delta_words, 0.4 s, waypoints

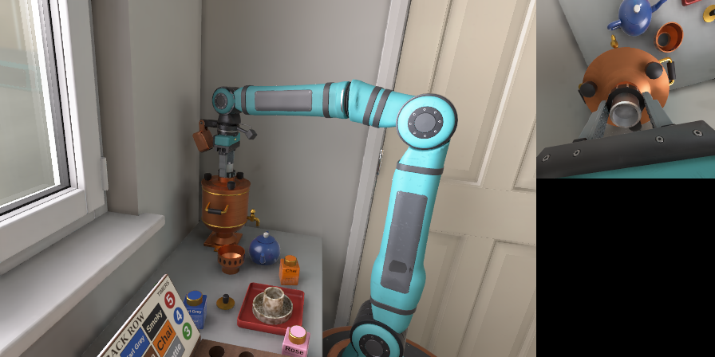R -112 299 997, 0 100 0, -23 0 -97, 56. Camera 558, 2 30 95, 100 -8 0

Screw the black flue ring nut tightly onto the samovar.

R right 1 down 2 cw 59 close 10
